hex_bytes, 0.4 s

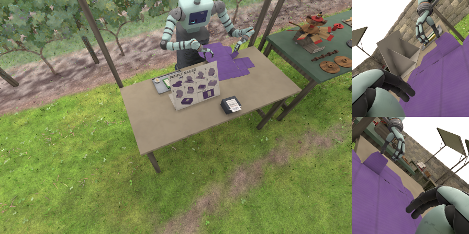R 288 1098 1366, 36 93 -9, 90 -37 -22, 53, tips 10 4 104, 18 69 105, 3 69 105. L 565 1098 1450, -25 93 -27, 63 37 68, 53, tips 11 -4 104, 17 -69 106, 3 -69 105. Base. Camera 1964, -3 85 53, 100 3 0

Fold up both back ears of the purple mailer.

934A188BB79D79390D85280882D7FC8008008008008008009335EA8C585C78D6E58687FC7CD7FD800800800800800800800800800
